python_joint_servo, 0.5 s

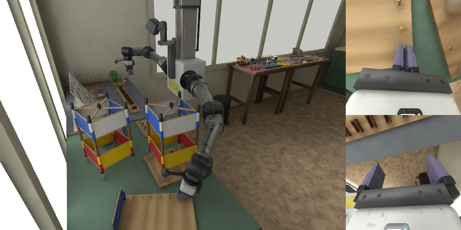R joints 142 82 -123 129 -73 100 -133, 342 -388 196, 0 0 -100, 0 -100 0, 94. L joints 81 80 -91 36 118 -80 -84, 395 809 31, 28 -20 -94, -60 -80 0, 5. Torso joints 140. Camera 620 1275 676, -33 -81 -48, -92 38 -1
right.servo_j([2.476, 1.424, -2.138, 2.253, -1.268, 1.751, -2.322])
right.gripper.move(0.094)
left.servo_j([1.408, 1.393, -1.594, 0.635, 2.052, -1.389, -1.459])
left.gripper.move(0.005)
torso.move(0.140)

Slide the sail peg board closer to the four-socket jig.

left.gripper.move(0.028)
